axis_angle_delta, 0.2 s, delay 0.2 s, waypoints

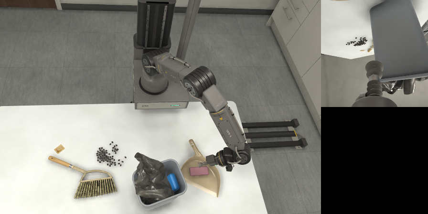R 537 167 182, 0 -77 -64, 100 0 0, 40. Camera 887 -152 1266, -52 13 -85, 9 99 10

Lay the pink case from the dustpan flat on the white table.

position: -1.2 2.3 -3.6; rotation: 0.96 -0.05 -0.29 17.6
